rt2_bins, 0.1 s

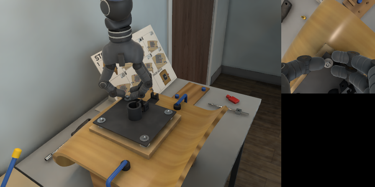R 487 -702 232, -1 0 -100, -96 29 1, 11, tips 0 -17 158, 15 16 160, -15 17 161. Base. Camera 601 -107 625, -21 -81 -54, -95 29 -7

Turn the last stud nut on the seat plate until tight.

0 129 128 128 128 129 167 236 128 128 128 128 128 128 128 128 128 128 128 128
